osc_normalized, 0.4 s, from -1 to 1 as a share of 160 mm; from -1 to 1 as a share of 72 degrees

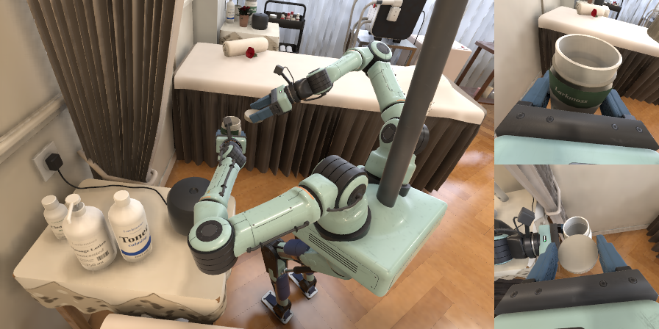R 313 95 186, 56 59 -58, 73 -69 0, 65. L 375 141 75, 76 -59 -28, -62 -79 0, 73. Camera -259 677 648, 54 -54 -65, -65 -75 9

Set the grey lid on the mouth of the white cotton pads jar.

[0.228, 0.239, -0.052, 0.000, 0.000, 0.000, -0.17, 0.000, 0.000, 0.000, 0.000, 0.000, 0.000, -0.35]
